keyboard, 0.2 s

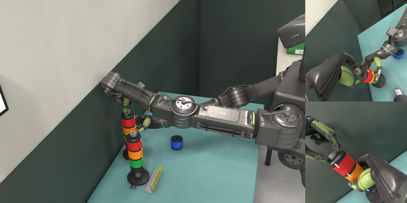R -154 860 1151, -77 20 -60, -61 0 79, 50, tips 16 15 124, 21 79 125, 4 80 125, -12 79 122, -28 88 110. L -156 757 1151, 0 100 0, -12 0 -99, 20, tips 16 -28 124, 24 -63 125, 7 -63 125, -10 -43 56, -22 -42 51. Base. Camera 1798, -3 53 85, 100 6 0

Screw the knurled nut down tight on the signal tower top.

R> x15 L> s1 q9 z6 thumb -1 5 0 index 0 -5 0 middle 0 -5 0
